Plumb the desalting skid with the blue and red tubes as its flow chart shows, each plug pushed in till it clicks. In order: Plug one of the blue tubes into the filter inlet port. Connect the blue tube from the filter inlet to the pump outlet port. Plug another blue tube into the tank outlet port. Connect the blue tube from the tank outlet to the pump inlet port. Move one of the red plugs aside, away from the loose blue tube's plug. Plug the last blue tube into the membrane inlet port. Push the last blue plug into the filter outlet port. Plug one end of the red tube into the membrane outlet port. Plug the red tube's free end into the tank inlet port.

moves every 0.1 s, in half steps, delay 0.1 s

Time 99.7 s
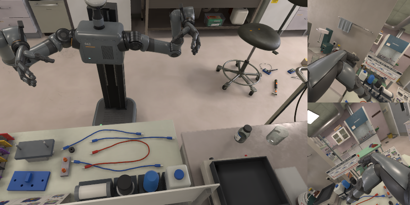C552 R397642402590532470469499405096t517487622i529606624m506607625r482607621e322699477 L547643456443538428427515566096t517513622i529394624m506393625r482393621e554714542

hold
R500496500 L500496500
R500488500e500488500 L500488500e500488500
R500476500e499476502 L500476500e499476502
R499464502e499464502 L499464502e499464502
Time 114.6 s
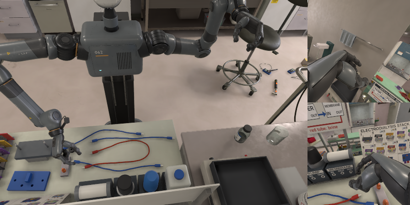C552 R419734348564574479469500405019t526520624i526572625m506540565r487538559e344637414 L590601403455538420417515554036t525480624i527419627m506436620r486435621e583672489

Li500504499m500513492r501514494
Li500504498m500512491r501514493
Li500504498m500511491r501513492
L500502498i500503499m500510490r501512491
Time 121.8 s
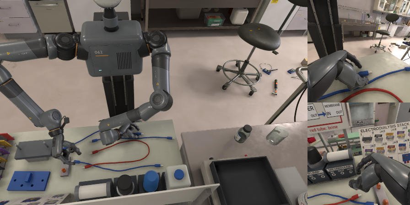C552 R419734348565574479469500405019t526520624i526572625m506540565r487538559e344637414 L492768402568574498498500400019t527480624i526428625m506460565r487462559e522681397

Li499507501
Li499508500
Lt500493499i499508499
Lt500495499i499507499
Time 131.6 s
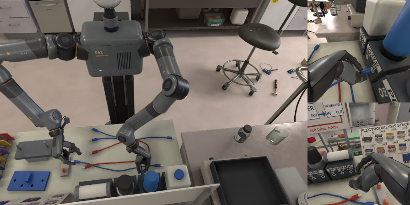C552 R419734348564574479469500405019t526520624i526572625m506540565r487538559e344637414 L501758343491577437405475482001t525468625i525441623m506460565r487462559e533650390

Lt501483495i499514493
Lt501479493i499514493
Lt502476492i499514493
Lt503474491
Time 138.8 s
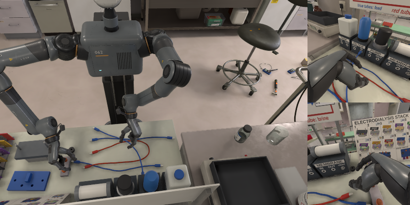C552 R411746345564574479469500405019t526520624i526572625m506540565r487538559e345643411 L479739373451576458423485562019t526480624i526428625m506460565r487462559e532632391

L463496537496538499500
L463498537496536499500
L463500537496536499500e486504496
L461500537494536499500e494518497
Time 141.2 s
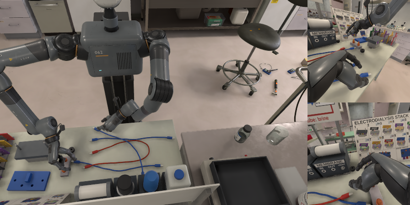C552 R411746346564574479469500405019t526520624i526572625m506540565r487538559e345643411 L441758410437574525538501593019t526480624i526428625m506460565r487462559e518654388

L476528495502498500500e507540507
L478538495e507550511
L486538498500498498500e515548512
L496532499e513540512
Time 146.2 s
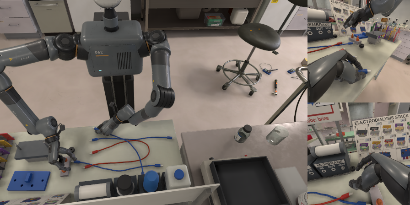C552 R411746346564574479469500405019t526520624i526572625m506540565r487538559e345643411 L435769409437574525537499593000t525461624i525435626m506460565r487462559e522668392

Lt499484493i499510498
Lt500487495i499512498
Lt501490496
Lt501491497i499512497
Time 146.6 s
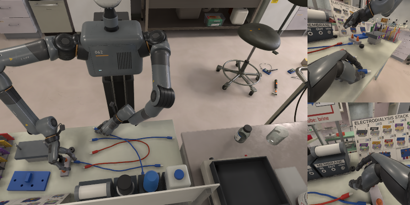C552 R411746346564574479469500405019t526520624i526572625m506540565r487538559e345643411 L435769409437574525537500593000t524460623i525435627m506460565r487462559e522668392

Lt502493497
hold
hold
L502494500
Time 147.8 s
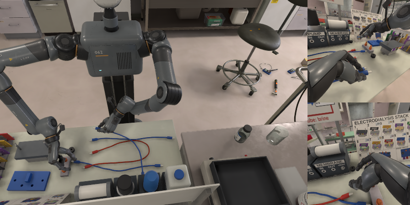C552 R411746345564574479469500405019t526520624i526572625m506540565r487538559e345643411 L441755402433574507506496600000t523467626i525441626m506460565r487462559e528660390

L522484473504464499500
L522486473504464499500t502497498
L522488471504464499500t503495497
L522490471504464501500t503496496i499510497
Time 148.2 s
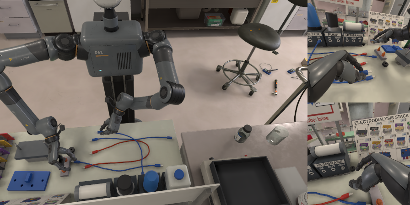C552 R411746345564574479469500405019t526520624i526572625m506540565r487538559e345643411 L446751395434575491478492597000t524467625i525441626m506460565r487462559e531661391

L522492471504464501500t503491495i499509497
L522494469504464501500t502486494i499510497
L522496469504466501500t501481495
L522498471504464501500
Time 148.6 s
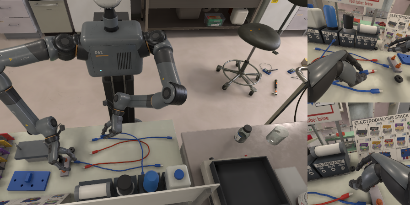C552 R411746345564574479469500405019t526520624i526572625m506540565r487538559e345643411 L450749389437575478456490589000t527467623i524442626m506460565r487462559e534663392

L522498471504464501500e509524509
L520498468504464501500
L521500466504464503500
L520500468502464502500
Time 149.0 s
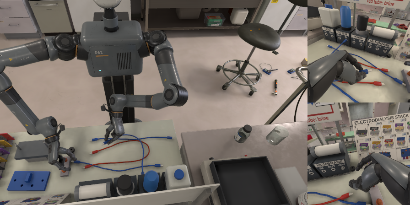C552 R411746346564574479469500405019t526520624i526572625m506540565r487538559e345643411 L455749380445575463432486572000t527462623i525438627m506460565r487462559e536667394

L520502468502464502500
L518504468504464503500
L519506466504464503500e490510501
L519504466502466502500e482498496
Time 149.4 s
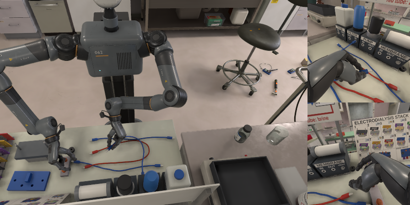C552 R411746345564574479469500405019t526520624i526572625m506540565r487538559e345643411 L460749373456575451415483550000t527462623i525438627m506460565r487462559e536672395

L518504468502466502500e484504498
L516506468502464502500
L517510466504464503500
L517510466501464504500
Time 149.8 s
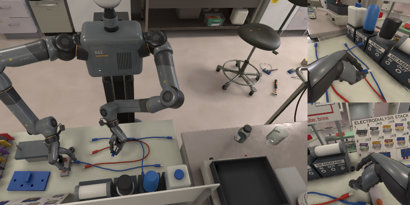C552 R411746345564574479469500405019t526520624i526572625m506540565r487538559e345643411 L464751365469575442405480526000t527462623i525438627m506460565r487462559e533673395

L515510466501464504500
L515512466502464502500
L513512465502464502500
L513516463499464504500
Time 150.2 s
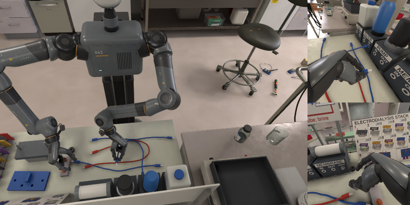C552 R411746345564574479469500405019t526520624i526572625m506540565r487538559e345643411 L468753358481575436403478502000t527462623i525438627m506460565r487462559e530678396

L514518459499468504500
L514524457500478502500
L510524459500488502500
L505514475
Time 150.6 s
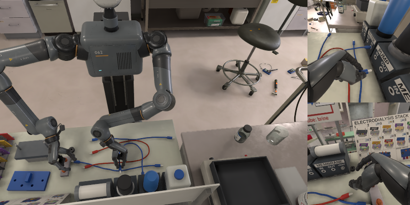C552 R411746345564574479469500405019t526520624i526572625m506540565r487538559e345643411 L471757349495574433405475480000t527462623i525438627m506460565r487462559e525681397

L501504492
hold
hold
L503492492506504501500
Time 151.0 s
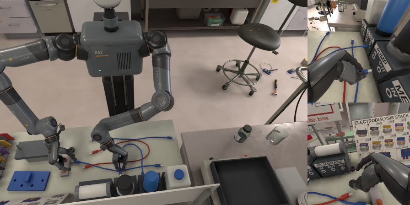C552 R411746345564574479469500405019t526520624i526572625m506540565r487538559e345643411 L472759345495574433406475478000t527462623i525438627m506460565r487462559e524682398

L504486484512508502500
L503482480516508502500
L502484482514508502500
L502488484508506501500
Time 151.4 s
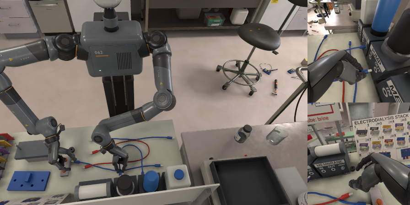C552 R411746345564574479469500405019t526520624i526572625m506540565r487538559e345643411 L472756342492580440405476481000t527462623i525438627m506460565r487462559e526679396

L502496488
L502500488
L501500490
hold
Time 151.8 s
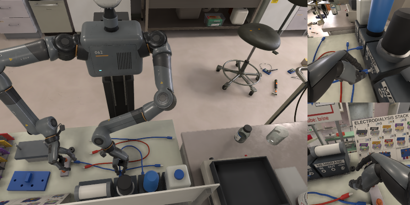C552 R411746346564574479469500405019t526520624i526572625m506540565r487538559e345643411 L472755339490581442405476482000t527462623i525438627m506460565r487462559e526678396

L500500498
hold
hold
L501500494
L502500488
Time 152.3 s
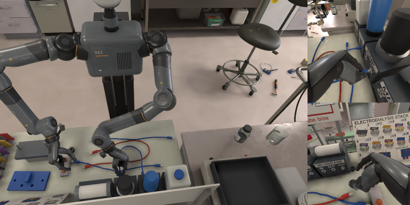C552 R411746345564574479469500405019t526520624i526572625m506540565r487538559e345643411 L472755339490581442405476482000t527462623i525438627m506460565r487462559e526678396

L502498488
L502498486
hold
hold
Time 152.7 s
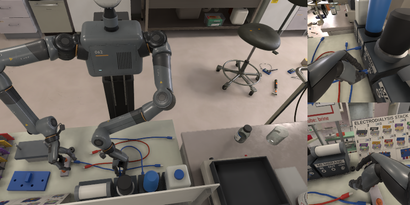C552 R411746346564574479469500405019t526520624i526572625m506540565r487538559e345643411 L472755338490581443405476482000t526462623i525438627m506460565r487462559e525677395

hold
L502500488
L502500486
L502500486
L501502492
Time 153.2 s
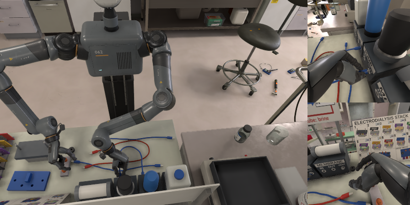C552 R411746346564574479469500405019t526520624i526572625m506540565r487538559e345643411 L473755337491581442405476482000t526461623i525438627m506460565r487462559e525677395

hold
hold
L501500496
L500500502
hold
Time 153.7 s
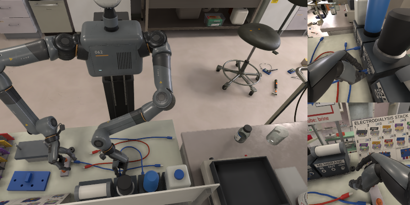C552 R411746346564574479469500405019t526520624i526572625m506540565r487538559e345643411 L473755337491581443405476482000t526461623i525438627m506460565r487462559e525677395

hold
hold
Lt500502499i500498500
Lt500517500i501493500
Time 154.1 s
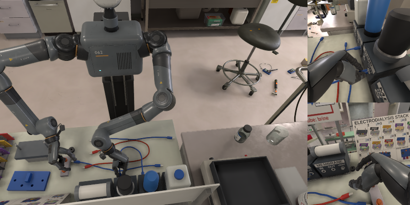C552 R411746345564574479469500405019t526520624i526572625m506540565r487538559e345643411 L473755337490581442405476482000t526461623i525438627m506460565r487462559e525677395

Lt501517499i501493500
Lt500518500i501494500
Lt499504501i500498499
Lt499498501
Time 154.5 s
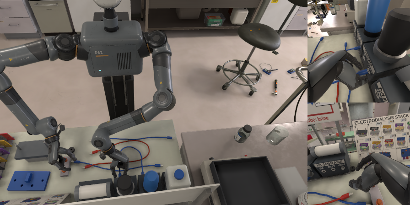C552 R411746345564574479469500405019t526520624i526572625m506540565r487538559e345643411 L473755337490581442405476482014t527476623i525432627m506460565r487462559e525677395

Lt499495501
Li500501499
hold
Li500501499
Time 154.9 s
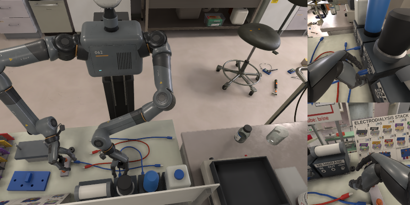C552 R411746345564574479469500405019t526520624i526572625m506540565r487538559e345643411 L473755337490581442405476482013t525476624i525432625m506460565r487462559e525677395

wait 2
L500510512
L501518520
L502514516
hold
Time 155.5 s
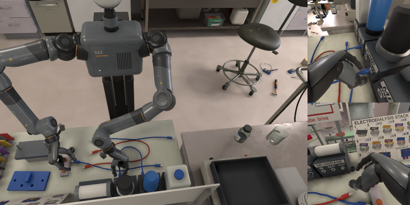C552 R411746345564574479469500405019t526520624i526572625m506540565r487538559e345643411 L473757339490581442405476482013t525476624i525432625m506460565r487462559e525678396

hold
hold
Lt500487500i499507500
Li499513497
Li499514496
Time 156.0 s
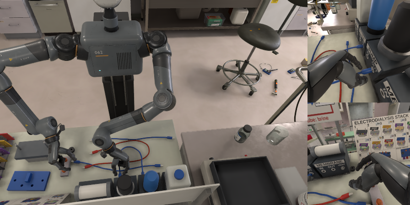C552 R411746345564574479469500405019t526520624i526572625m506540565r487538559e345643411 L473758340490581442405476482013t525475624i525432625m506460565r487462559e526679396

Lt500492499i499514495
Lt500490498i499514494
Lt500485496i499514493
Lt501481494i499514493
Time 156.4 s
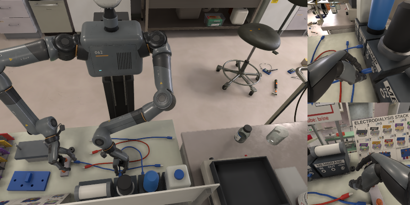C552 R411746345564574479469500405019t526520624i526572625m506540565r487538559e345643411 L473758340490581442405476482000t525467625i524445623m506460565r487462559e526679396

Lt502479493i499514493
Lt503478493
Lt503478492
hold
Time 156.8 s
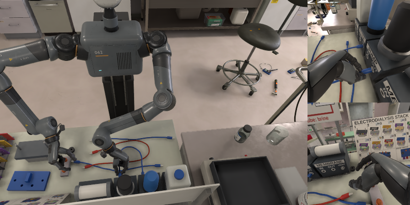C552 R411746345564574479469500405019t526520624i526572625m506540565r487538559e345643411 L473758340490581442405476482000t524465625i524445622m506460565r487462559e525679396

hold
L503500490
L504500482
L505498476
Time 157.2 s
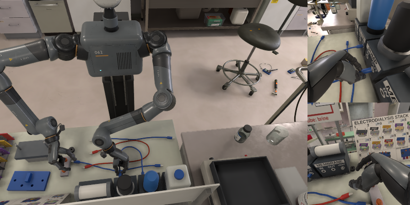C552 R411746346564574479469500405019t526520624i526572625m506540565r487538559e345643411 L473758340490581443405476482000t524464625i524444622m506460565r487462559e525679396

L506498471t502498499i499512496
L506496469t505497499
L507496467t507494498i499513495
Lt509489496i499514493
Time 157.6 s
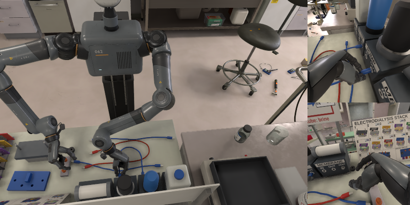C552 R411745346564573479469500405019t526520624i526572625m506540565r487538559e345643411 L473758339490582443405476482000t522467625i524446622m506460565r487462559e525679396

L504500468t509484494i499514493
Lt509479493i499514493
hold
L502498472
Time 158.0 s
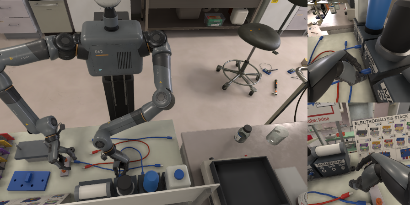C552 R411745346564574479469500405019t526520624i526572625m506540565r487538559e345643411 L473758338490582443405476482000t525468625i524447621m506460565r487462559e524679396

hold
hold
L501498490
L499500506
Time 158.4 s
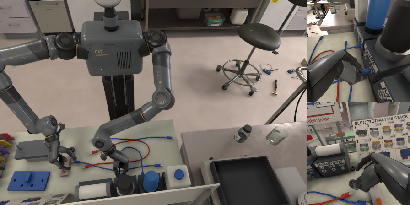C552 R411745346564574479469500405019t526520624i526572625m506540565r487538559e345643411 L473758338490582443405476482000t526467625i524446622m506460565r487462559e524679396

L499500510
L501498510t496493499i499512495
Lt490492498i499512494
Lt488490498i499513494
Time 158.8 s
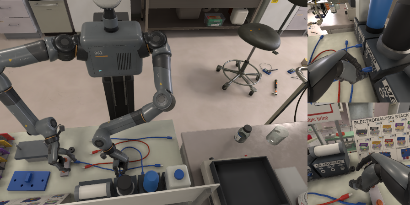C552 R411746345565574479469500405019t526520624i526572625m506540565r487538559e345643411 L473759339490581443405476482000t529465625i524448621m506460565r487462559e525679396

Lt491489496i499513492
Lt500496499i499511494
Lt505508500i501492504
Lt508517500i501489503
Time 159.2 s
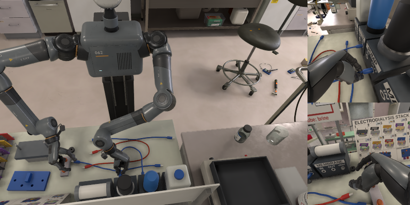C552 R411746345564574480469500405019t526520624i526572625m506540565r487538559e345643411 L473759339490581443405476482000t517462624i524452620m506460565r487462559e525679396

Lt506516500i501491502
Li501492501
Li501490502
Li501489502
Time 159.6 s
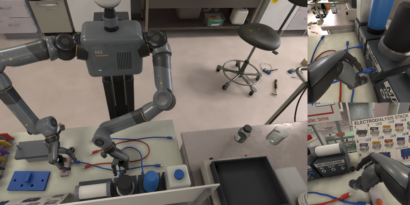C552 R411746346564574479469500405019t526520624i526572625m506540565r487538559e345643411 L473758340490581442405476482009t525477624i525442623m506460565r487462559e525679396

Li501490501
hold
hold
hold
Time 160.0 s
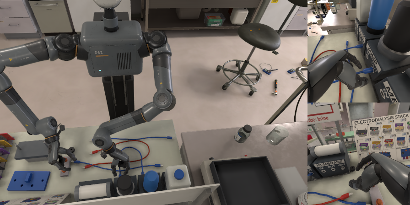C552 R411746345564574479469500405019t526520624i526572625m506540565r487538559e345643411 L473758340490581442405476482019t525479624i526429625m506460565r487462559e525679396

R502500500
hold
hold
R500496500500492500500 L498480512
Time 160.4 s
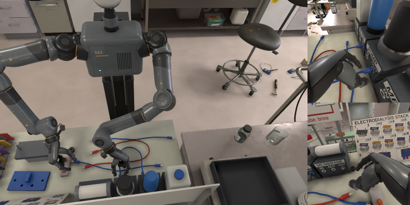C552 R411746345564574479469500405019t526520624i526572625m506540565r487538559e345643411 L473758340490581442405476482019t525479624i526428625m506460565r487462559e525679396

R498496498500486500500 L500458526500496500500
R496494497498478500500 L509442538500486498500e518468488
R496494497500472500500 L518440545499478494500e511450481
R495494495500470500500 L528450546499472492500e505444480
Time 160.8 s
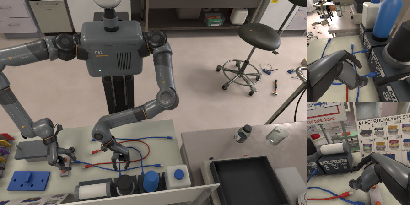C552 R411745346567573487482499402019t526520624i526572625m506540565r487538559e345642411 L474749346495581442406476476019t525479624i526428625m506460565r487462559e529675395

R493498495500472502500 L538464544499468492500e504450484
R494504497502476502500 L545474542499466492500e506454489
R498508498502482500500 L549480543499466492500e502450488
R500506500500490500500 L551484541501466492500e503450490
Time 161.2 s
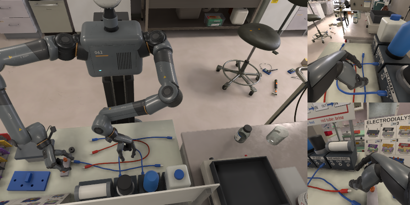C552 R410745345568574499499500400019t526520624i526572625m506540565r487538559e348639407 L482742354510580441412480458019t525479624i526428625m506460565r487462559e530664392

L553488540501466492500e503454492
L553492540501464492500e503454494
L553494542503464492500e503454496
Re497502504 L555494538503466492500e504460499
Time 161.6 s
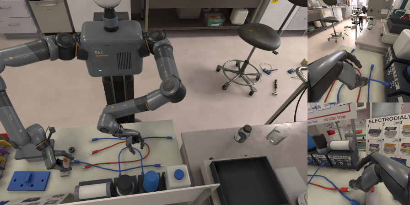C552 R410746345568574502504500400019t526520624i526572625m506540565r487538559e350638405 L495739365531579447426485434019t525479624i526428625m506460565r487462559e531654390

L555498538503466492500e518482502
L555502538503466492500e527496506
L555504538505466493500e531500508
L556506536505466493500e535506511
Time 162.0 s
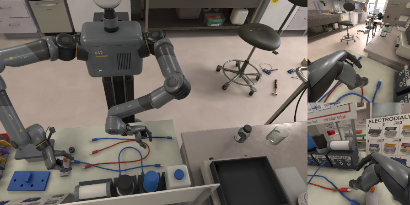C552 R410746345568574502504500400019t526520624i526572625m506540565r487538559e349639406 L508739373547578458444489418019t525479624i526428625m506460565r487462559e535648390

L556508534503468492500
L556514534505468493500
L554518534505466493500
L552526533505466495500
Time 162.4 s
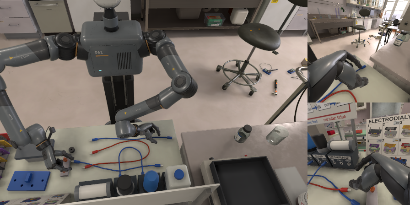C552 R410746345568574502504500400019t526520624i526572625m506540565r487538559e349639405 L521741381559576474466494406019t525479624i526428625m506460565r487462559e543650393

L550532531505468495500
L545544526505468495500
L536552521505470497500
L524554515504478499500
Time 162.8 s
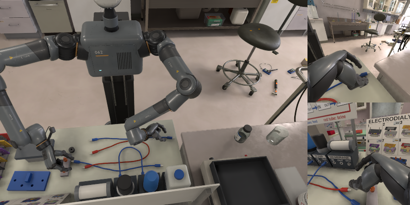C552 R410746345568574502504499400019t526520624i526572625m506540565r487538559e349639405 L530748388566574490487498401019t525479624i526428625m506460565r487462559e549655396

L513550508502490498500
L503532505
L500510502500500500500
hold
